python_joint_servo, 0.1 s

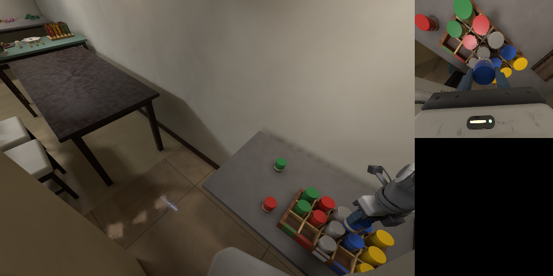R joints 26 9 133 1 38 -54, 383 -153 210, 1 1 -100, 46 -89 0, 47. Torso joints 539. Base. Camera -3 185 773, 64 30 -71, 42 -91 0
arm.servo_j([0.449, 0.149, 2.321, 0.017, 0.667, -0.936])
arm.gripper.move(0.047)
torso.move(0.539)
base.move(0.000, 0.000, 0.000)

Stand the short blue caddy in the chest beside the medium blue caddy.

arm.servo_j([0.558, 0.161, 2.411, 0.008, 0.569, -1.038])
arm.gripper.move(0.040)
